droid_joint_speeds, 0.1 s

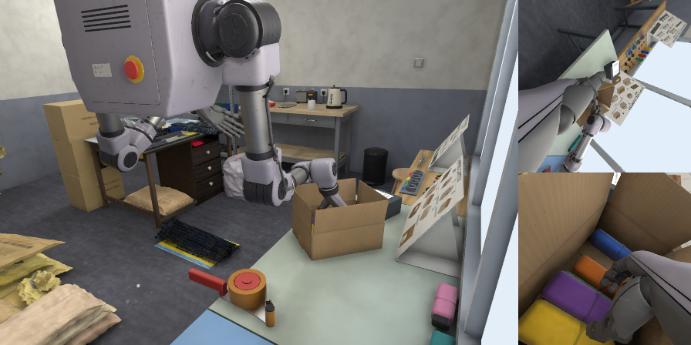R joints 6 -1 77 -12 -69 53, 453 -280 80, -17 31 -94, 63 -70 -34, 57, tips 15 11 125, 24 83 125, 5 83 125, -14 82 121, -35 82 110. L joints 9 14 122 80 -85 109, 461 82 469, -5 -96 27, -42 26 87, 29, tips 55 -104 74, 30 -143 97, 5 -153 102, -20 -147 95, -44 -122 85. Torso joints 590. Base. Camera -518 -530 646, 83 44 -35, 46 -89 -3

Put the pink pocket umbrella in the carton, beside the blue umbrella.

[-0.01, 0.00, 0.04, 0.00, -0.03, -0.01, 0.39, 0.000, 0.000, 0.000, 0.000, 0.000, 0.000, 0.000, 0.000, 0.000, 0.000, 0.000, 0.000, 0.000, 0.000, 0.000, 0.00, 0.00, 0.00, 0.00, 0.00, 0.00, 0.70, 0.000, 0.000, 0.000, 0.000, 0.000, 0.000, 0.000, 0.000, 0.000, 0.000, 0.000, 0.000, 0.000, 0.000, 0.000, 0.000, 0.000, 0.000, 0.00]
